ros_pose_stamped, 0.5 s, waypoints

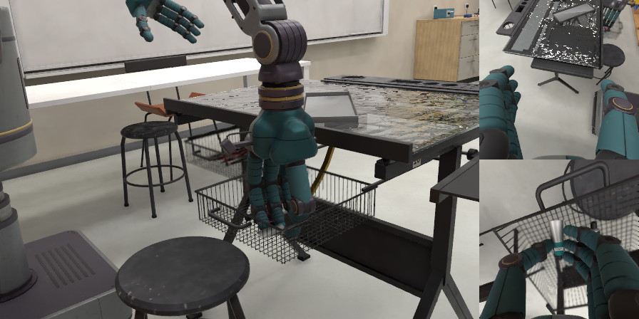R 447 -817 28, 0 0 -100, 28 96 0, 21, tips 0 -27 231, 37 22 234, 0 22 234, -37 20 234. L 738 90 383, 19 -74 -65, -97 -24 -1, 202, tips 0 120 232, 37 -117 234, 0 -117 234, -37 -117 234. Camera -106 -1428 424, 56 77 -30, 79 -61 -6
right_pose: {position: {x: 0.4475, y: -0.8174, z: 0.0282}, orientation: {x: 0.141, y: 0.990, z: 0.000, w: 0.001}}
right_gripper: {position: 0.0213}
right_thumb: {thumb_x: 0.0000, thumb_y: -0.0271, thumb_z: 0.2311}
right_index: {index_x: 0.0368, index_y: 0.0225, index_z: 0.2338}
right_middle: {middle_x: 0.0000, middle_y: 0.0224, middle_z: 0.2343}
right_ring: {ring_x: -0.0368, ring_y: 0.0200, ring_z: 0.2342}
left_pose: {position: {x: 0.7381, y: 0.0901, z: 0.3826}, orientation: {x: 0.713, y: -0.561, z: 0.335, w: 0.255}}
left_gripper: {position: 0.2017}
left_thumb: {thumb_x: 0.0000, thumb_y: 0.1196, thumb_z: 0.2318}
left_index: {index_x: 0.0368, index_y: -0.1169, index_z: 0.2345}
left_middle: {middle_x: 0.0000, middle_y: -0.1169, middle_z: 0.2345}
left_ring: {ring_x: -0.0368, ring_y: -0.1169, ring_z: 0.2345}

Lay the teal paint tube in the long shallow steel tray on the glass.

right_pose: {position: {x: 0.4510, y: -0.8144, z: 0.0663}, orientation: {x: 0.129, y: 0.992, z: -0.001, w: 0.006}}
right_gripper: {position: 0.0066}
right_thumb: {thumb_x: 0.0000, thumb_y: -0.0134, thumb_z: 0.2266}
right_index: {index_x: 0.0369, index_y: 0.0155, index_z: 0.2314}
right_middle: {middle_x: 0.0000, middle_y: 0.0134, middle_z: 0.2315}
right_ring: {ring_x: -0.0369, ring_y: 0.0141, ring_z: 0.2322}
left_pose: {position: {x: 0.7383, y: 0.0899, z: 0.3824}, orientation: {x: 0.713, y: -0.561, z: 0.336, w: 0.255}}
